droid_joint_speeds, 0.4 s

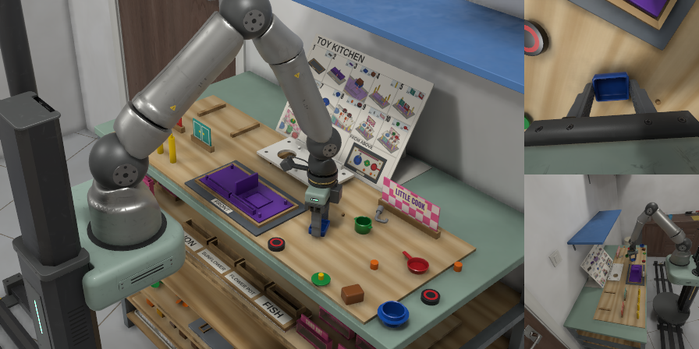R joints 17 40 -2 118 3 23 38, 462 -145 27, 0 0 -100, 86 50 0, 52. Torso joints 550. Base. Camera -540 -1154 1094, 53 65 -55, 77 -64 0

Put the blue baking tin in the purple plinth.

[-0.01, -0.02, 0.00, 0.01, 0.00, 0.02, 0.00, 0.64, 0.000, 0.000, 0.000, 0.000]
